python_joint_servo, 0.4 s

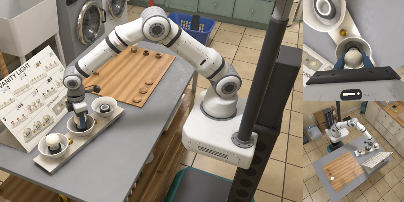R joints -32 43 86 0 50 159, 580 320 99, 0 0 -100, -79 61 0, 49. Torso joints 552. Base. Camera -62 1081 1015, 29 -71 -64, -92 -40 2
arm.servo_j([-0.552, 0.752, 1.508, 0.001, 0.881, 2.775])
arm.gripper.move(0.049)
torso.move(0.552)
base.move(0.000, 0.000, 0.000)

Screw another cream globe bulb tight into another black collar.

arm.servo_j([-0.552, 0.751, 1.508, 0.000, 0.883, 2.904])
arm.gripper.move(0.064)
